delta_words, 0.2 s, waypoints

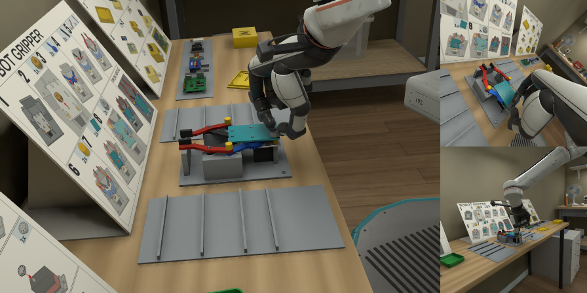R 64 390 714, -1 100 3, -45 -4 89, 1, tips 19 49 154, 26 80 156, 9 64 89, -14 61 79, -31 60 72. Camera 1255, -4 50 87, 100 9 0

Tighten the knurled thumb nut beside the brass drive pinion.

R right 0 tipaway 0 close 1t509518490i503484492m500500500r500500500l500500500
